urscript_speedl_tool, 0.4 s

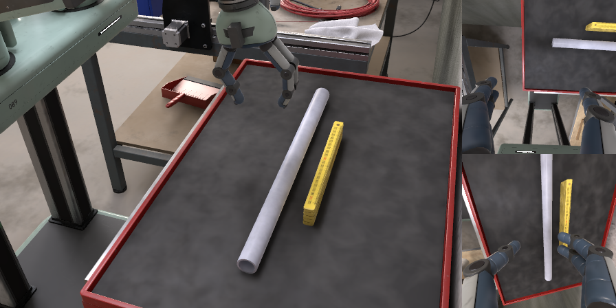R 25 436 700, 18 98 -7, 92 -19 -34, 59, tips 0 -39 145, 12 38 147, -12 38 147. L 86 369 969, 0 100 0, -35 0 -94, 126, tips 0 75 145, 12 -74 147, -12 -74 147. Camera 578, -3 62 78, 100 5 0

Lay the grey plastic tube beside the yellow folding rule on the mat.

halt
